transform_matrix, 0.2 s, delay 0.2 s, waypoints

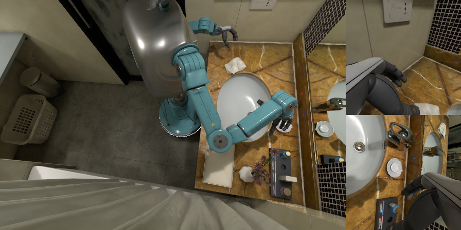R 343 -556 1011, -34 -47 -81, 90 8 -42, 70, tips 15 4 124, 21 89 126, 4 89 125. L 421 32 964, 31 -61 -73, -86 -50 6, 55, tips 15 -12 125, 21 -82 126, 5 -81 125. Base. Camera -89 -622 1880, 0 36 -93, 93 -35 -13
right matrix: -0.261 0.905 -0.337 0.343 0.877 0.076 -0.475 -0.556 -0.404 -0.419 -0.813 1.011; gripper: 0.070; thumb: 0.015 0.004 0.124; index: 0.021 0.089 0.126; middle: 0.004 0.089 0.125
left matrix: 0.399 -0.864 0.306 0.421 -0.614 -0.500 -0.611 0.032 0.681 0.056 -0.730 0.964; gripper: 0.055; thumb: 0.015 -0.012 0.125; index: 0.021 -0.082 0.126; middle: 0.005 -0.081 0.125
base: 0.000 0.000 0.000

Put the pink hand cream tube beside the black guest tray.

right matrix: -0.387 0.871 -0.303 0.320 0.859 0.222 -0.461 -0.534 -0.334 -0.438 -0.834 1.005; gripper: 0.071
left matrix: 0.399 -0.864 0.307 0.421 -0.614 -0.500 -0.611 0.031 0.681 0.055 -0.730 0.964; thumb: 0.015 -0.011 0.125
base: 0.000 0.000 0.001
